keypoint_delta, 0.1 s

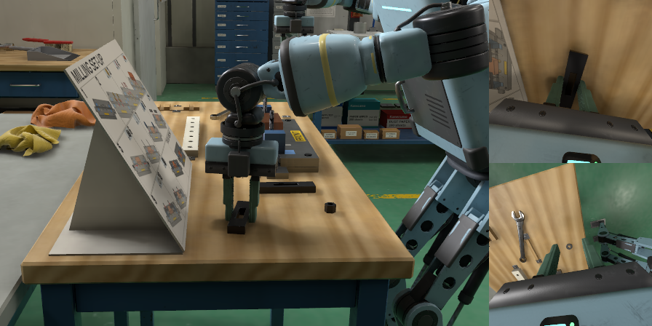R 148 210 1745, 0 100 0, 100 0 6, 44. L 0 361 884, 0 100 0, 99 0 -13, 28. Base. Camera 375, 1 30 95, 100 -2 0

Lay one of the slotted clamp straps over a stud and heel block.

L499500500475499504528499497 B500500500
